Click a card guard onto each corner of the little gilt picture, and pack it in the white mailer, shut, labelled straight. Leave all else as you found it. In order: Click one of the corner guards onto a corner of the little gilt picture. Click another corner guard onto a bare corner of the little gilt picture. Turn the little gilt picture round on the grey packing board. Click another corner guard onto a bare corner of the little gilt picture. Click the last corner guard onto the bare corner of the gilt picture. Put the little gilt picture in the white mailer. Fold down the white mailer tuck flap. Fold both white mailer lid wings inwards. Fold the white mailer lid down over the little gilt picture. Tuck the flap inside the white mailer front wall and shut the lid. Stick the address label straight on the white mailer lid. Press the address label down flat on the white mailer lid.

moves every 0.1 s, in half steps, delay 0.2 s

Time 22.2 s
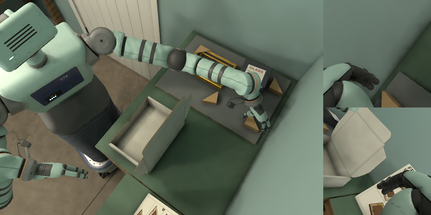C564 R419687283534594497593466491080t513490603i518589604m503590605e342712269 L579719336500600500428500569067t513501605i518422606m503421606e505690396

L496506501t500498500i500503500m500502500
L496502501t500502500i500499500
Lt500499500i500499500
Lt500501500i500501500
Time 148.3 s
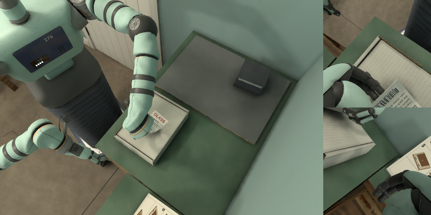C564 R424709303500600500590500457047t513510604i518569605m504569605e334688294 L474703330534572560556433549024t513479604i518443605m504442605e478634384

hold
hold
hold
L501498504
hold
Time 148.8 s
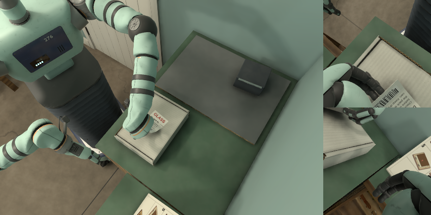C564 R423709303500600500590500457047t513510604i518569605m504569605e334688294 L474703331534572560556433549024t513479604i518443605m504442605e478634384

hold
hold
L497502503497498500500t500496500i500505500m500504500
L497506503493496502500
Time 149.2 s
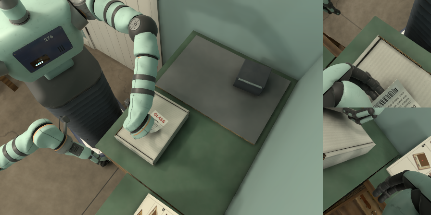C564 R424709303500600500590500457047t513510604i518569605m504569605e334688294 L474703331534572560556433549024t513479604i518443605m504442605e478634384

L497506503492494503500i500505500m500504500
L497506503492496503500t500497500i500505500m500504500
L497504503492496503500t499497500i500505500m500504500
L497502503493496502500i500506500m500504500
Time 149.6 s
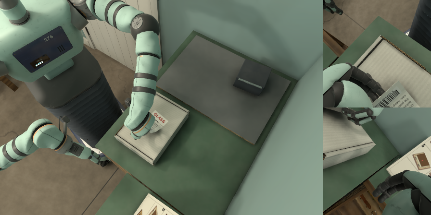C564 R424709303500600500590500457047t513510604i518569605m504569605e334688294 L473705331531576557555437554015t513475604i518448605m504447605e480635386

L497500503496498501500t500497500i500506500m500504500
L499498501496498501500t500497500i500506499m500504500
L499498501t500497500m500505500
L499498501500500500500t500497500i500503500m500505500
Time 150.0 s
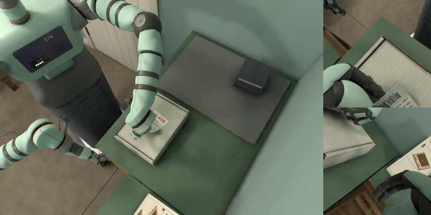C564 R423709303500600500590500457047t513510604i518569605m504569605e334688294 L473706330528579555555440558005t513472604i518455606m504452605e482635388

Lt500497500m500505500
Lt500496500
Lt500496500
L500496506499500501500t500497499i500504498
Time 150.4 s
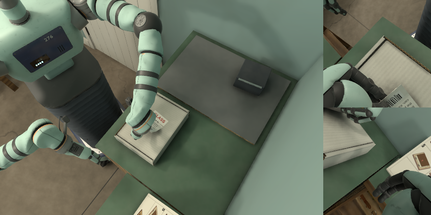C564 R424709303500600500590500457047t513510604i518569605m504569605e334688294 L473706330528579555555440558000t513469604i518457606m504457605e481635388

L509486514490500510500t501492497i499508497m500503498
L519474524482500516500t502486494i499511495m500505497
L523470528479500519500t502485494
L523470528482500519500i498511495
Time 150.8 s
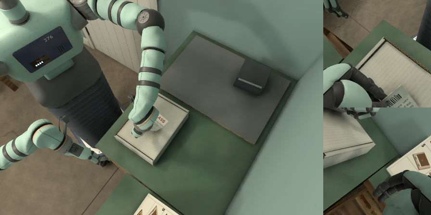C564 R423709303501600500590500457047t513510604i518569605m504569605e334688294 L475703332523584549559448562000t513468604i518459605m504458605e486634394

L519470521487500513500e519492541
L512470514493500507500
L507470510
L509470511500500503500
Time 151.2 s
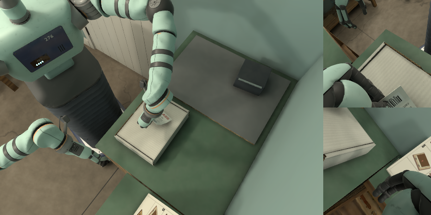C564 R424709303500600500590500457047t513510604i518569605m504569605e334688294 L479697337515591540563461567000t511467604i514459605m503458605e491632404

L506466511
L504466510501498499500
L500466503506498494500
L494470497510496490500
